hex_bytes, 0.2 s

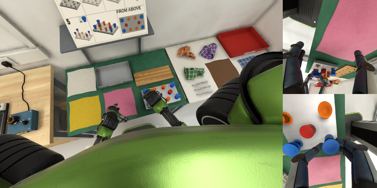R 61 845 259, 3 100 -9, 21 -9 -97, 27, tips 0 -22 144, 12 23 146, -12 22 146. L -149 848 183, 28 94 20, -58 0 82, 126, tips 0 75 145, 12 -74 147, -12 -74 147. Base. Head -15 69. Camera 1730, 0 93 36, 100 0 0

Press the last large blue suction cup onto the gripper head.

7F97FB818800800800E6F800800800800800800800800800800800800800800800000800800800800800800800800800800800800800800
